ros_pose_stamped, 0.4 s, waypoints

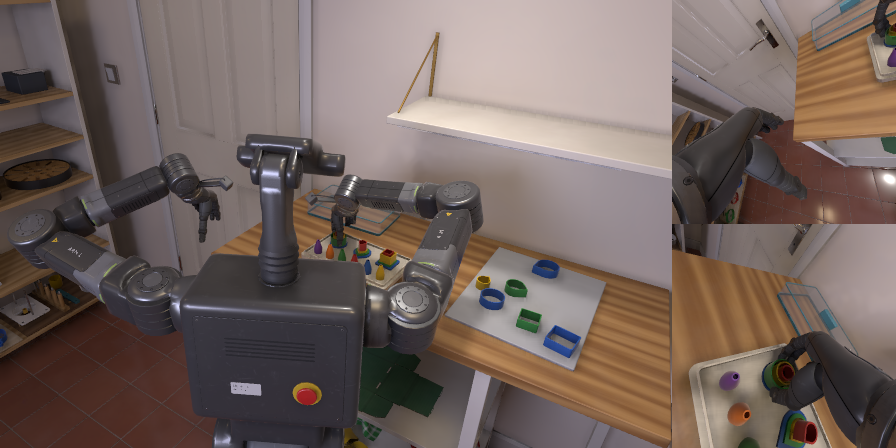R 597 -63 40, 0 0 -100, 98 18 0, 41, tips 15 19 124, 24 75 125, 6 75 125, -10 43 56, -22 41 51. L 447 272 136, 0 0 -100, -100 0 0, 96, tips 15 12 123, 21 -106 124, 4 -106 125, -13 -107 122, -28 -104 102. Base. Camera -617 -131 758, 87 5 -49, 8 -100 2
right_pose: {position: {x: 0.5975, y: -0.0628, z: 0.0399}, orientation: {x: -0.642, y: -0.767, z: 0.000, w: 0.001}}
right_gripper: {position: 0.0413}
right_thumb: {thumb_x: 0.0147, thumb_y: 0.0185, thumb_z: 0.1241}
right_index: {index_x: 0.0237, index_y: 0.0746, index_z: 0.1251}
right_middle: {middle_x: 0.0058, middle_y: 0.0749, middle_z: 0.1249}
right_ring: {ring_x: -0.0100, ring_y: 0.0429, ring_z: 0.0563}
right_little: {little_x: -0.0216, little_y: 0.0414, little_z: 0.0513}
left_pose: {position: {x: 0.4468, y: 0.2720, z: 0.1356}, orientation: {x: 0.707, y: -0.707, z: 0.001, w: 0.000}}
left_gripper: {position: 0.0960}
left_thumb: {thumb_x: 0.0151, thumb_y: 0.0120, thumb_z: 0.1231}
left_index: {index_x: 0.0211, index_y: -0.1057, index_z: 0.1242}
left_middle: {middle_x: 0.0040, middle_y: -0.1062, middle_z: 0.1253}
left_ring: {ring_x: -0.0125, ring_y: -0.1069, ring_z: 0.1215}
left_little: {little_x: -0.0281, little_y: -0.1044, little_z: 0.1022}
base: {forward: 0.0000, left: 0.0000, turn_left: 0.000}

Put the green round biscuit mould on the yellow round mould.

right_pose: {position: {x: 0.5977, y: -0.0629, z: 0.0402}, orientation: {x: -0.642, y: -0.767, z: 0.000, w: -0.001}}
right_gripper: {position: 0.0392}
right_thumb: {thumb_x: 0.0147, thumb_y: 0.0184, thumb_z: 0.1241}
right_index: {index_x: 0.0238, index_y: 0.0747, index_z: 0.1251}
right_ring: {ring_x: -0.0102, ring_y: 0.0424, ring_z: 0.0558}
right_little: {little_x: -0.0212, little_y: 0.0414, little_z: 0.0513}
left_pose: {position: {x: 0.4471, y: 0.2722, z: 0.1354}, orientation: {x: 0.707, y: -0.707, z: -0.001, w: 0.000}}
base: {forward: -0.0005, left: 0.0000, turn_left: 0.000}
